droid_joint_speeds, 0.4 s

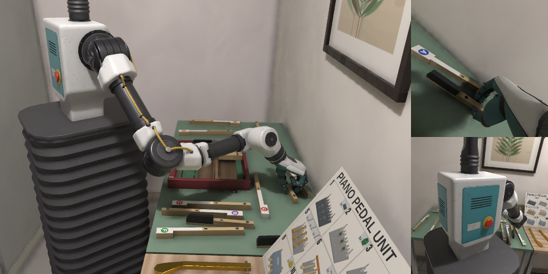R joints 4 44 89 24 -57 33, 467 -538 24, 4 -2 -100, 88 -47 4, 19, tips 15 30 124, 24 64 125, 7 64 125, -10 40 66, -21 39 60. Torso joints 354. Base. Camera -349 -1190 665, 53 74 -42, 82 -57 2

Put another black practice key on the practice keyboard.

[0.01, -0.02, -0.03, -0.02, 0.03, -0.02, 0.80, 0.000, 0.000, 0.000, 0.000, 0.000, 0.000, 0.000, 0.000, 0.000, 0.000, 0.000, 0.000, 0.000, 0.000, 0.000, 0.000, 0.000, 0.000, 0.000]
